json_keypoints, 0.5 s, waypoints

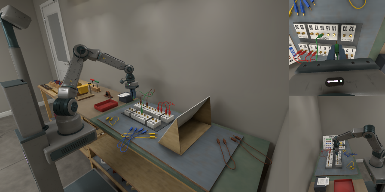R 544 -100 178, 1 -16 -99, -6 99 -16, 12. Base. Camera -227 -967 629, 67 65 -36, 68 -73 -4
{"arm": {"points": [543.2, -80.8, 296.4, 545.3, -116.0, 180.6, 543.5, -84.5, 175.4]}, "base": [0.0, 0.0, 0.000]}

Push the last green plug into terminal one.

{"arm": {"points": [576.2, -42.9, 298.5, 621.2, -64.9, 188.9, 621.9, -45.0, 187.1]}}
